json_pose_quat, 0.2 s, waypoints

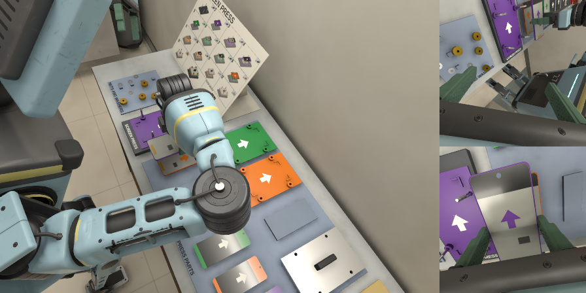R 447 -83 933, 0 0 -100, -13 -99 0, 76. L 485 263 1070, -30 -69 -66, -50 -48 72, 110. Base. Camera 219 -501 1631, 39 39 -83, 81 -58 10
{"right": {"position": [0.447, -0.083, 0.933], "rotation": [0.000, 0.998, -0.067, -0.001], "gripper": 0.076}, "left": {"position": [0.485, 0.263, 1.070], "rotation": [0.410, 0.859, -0.305, -0.028], "gripper": 0.110}, "base": [0.000, 0.000, 0.000]}

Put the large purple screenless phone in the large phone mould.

{"right": {"position": [0.456, -0.031, 0.949], "rotation": [-0.002, 0.998, -0.067, 0.000], "gripper": 0.073}, "left": {"position": [0.485, 0.263, 1.069]}}
